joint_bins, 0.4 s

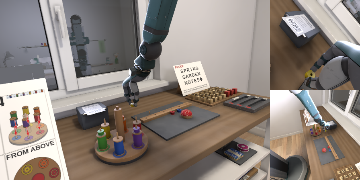R joints -14 80 76 -10 0, 666 170 102, -3 -1 -100, 97 25 -3, 7, tips 15 32 124, 15 62 126, 6 45 65. Torso joints 863. Base. Camera 97 427 323, 87 -42 -26, -45 -89 -9

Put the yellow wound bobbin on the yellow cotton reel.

98 114 143 127 128 0 128 128 128 128 128 128 128 128 128 128 128 128 128
